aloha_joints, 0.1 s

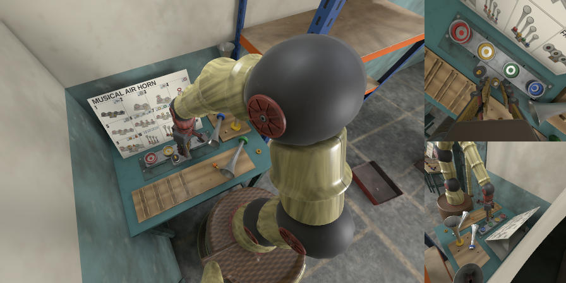R joints -15 -7 30 117 8 38 -34, 423 132 74, 2 9 -100, 68 -73 -5, 26. Torso joints 99. Camera 37 167 774, 47 -20 -86, -39 -92 0
[-0.266, -0.124, 0.528, 2.036, 0.138, 0.655, -0.586, 0.20, 0.099]

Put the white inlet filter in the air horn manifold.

[-0.217, -0.146, 0.550, 2.038, 0.246, 0.650, -0.990, 0.20, 0.099]
